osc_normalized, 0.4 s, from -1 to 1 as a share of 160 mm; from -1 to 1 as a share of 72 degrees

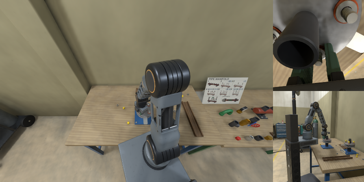R 345 -24 963, 0 0 -100, -96 -29 0, 23. Base. Head -21 48. Camera 14 138 1610, 63 -24 -74, -36 -93 0

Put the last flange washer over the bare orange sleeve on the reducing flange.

[0.000, 0.000, 0.006, 0.000, 0.000, 0.000, 0.20, 0.000, 0.000, 0.000, 0.000, 0.000]
